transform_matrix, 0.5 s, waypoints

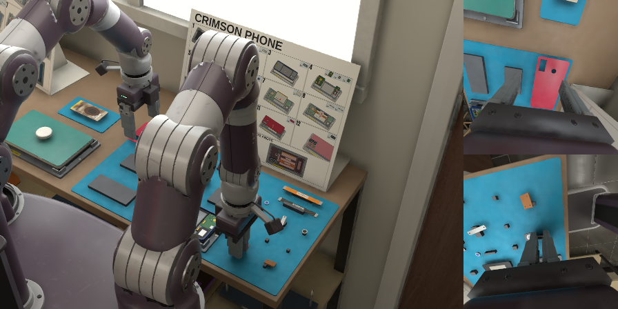R 357 -150 20, 0 0 -100, -100 1 0, 12. L 525 217 68, 0 0 -100, 100 -2 0, 78. Base. Camera -397 -586 1066, 63 38 -67, 52 -85 1
right matrix: -0.015 -1.000 0.003 0.357 -1.000 0.015 -0.003 -0.150 0.003 -0.003 -1.000 0.020; gripper: 0.012
left matrix: 0.021 1.000 0.000 0.525 1.000 -0.021 -0.002 0.217 -0.002 0.000 -1.000 0.068; gripper: 0.078
base: 0.000 0.000 0.000

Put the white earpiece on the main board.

right matrix: -0.015 -1.000 0.006 0.358 -1.000 0.015 -0.005 -0.148 0.005 -0.006 -1.000 0.037; gripper: 0.011
left matrix: 0.021 1.000 0.000 0.525 1.000 -0.021 -0.002 0.216 -0.002 0.000 -1.000 0.068
